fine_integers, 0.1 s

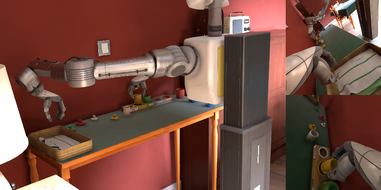R 675 -57 84, 18 -12 -98, 57 82 0, 37, tips 14 22 134, 25 76 135, 7 77 136, -11 47 60. L 538 571 126, 0 0 -100, 0 100 0, 31, tips 15 -27 134, 25 -75 135, 6 -75 135, -11 -76 132. Base. Camera -878 1259 596, 73 -64 -24, -67 -74 -4
67543,-5663,8358,8766,28006,-895,3744,1396,2243,13396,2548,7557,13513,687,7658,13559,-1071,4702,6006,53805,57068,12644,46,31377,10,3148,1470,-2698,13401,2502,-7464,13495,638,-7468,13516,-1131,-7565,13159,0,0,0

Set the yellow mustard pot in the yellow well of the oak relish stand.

67702,-5585,7936,8763,28006,-893,2280,1296,4043,12996,2435,6725,13335,653,6707,13228,-1070,4710,6009,53810,57068,12643,44,31377,12,3159,1443,-2694,13398,2499,-7410,13495,634,-7416,13513,-1128,-7496,13155,2,-13,0
